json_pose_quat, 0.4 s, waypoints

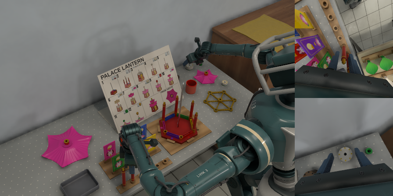R 715 -338 42, 56 -15 -81, -26 -97 -1, 66. L 367 429 105, 0 0 -100, -71 70 0, 29. Base. Camera -202 918 1175, 52 -52 -68, -69 -72 2
{"right": {"position": [0.715, -0.338, 0.042], "rotation": [0.037, 0.943, -0.126, 0.304], "gripper": 0.066}, "left": {"position": [0.367, 0.429, 0.105], "rotation": [0.001, 0.384, -0.923, 0.002], "gripper": 0.029}, "base": [0.000, 0.000, 0.000]}

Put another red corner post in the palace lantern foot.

{"right": {"position": [0.715, -0.338, 0.041]}, "left": {"position": [0.367, 0.429, 0.098], "gripper": 0.000}}
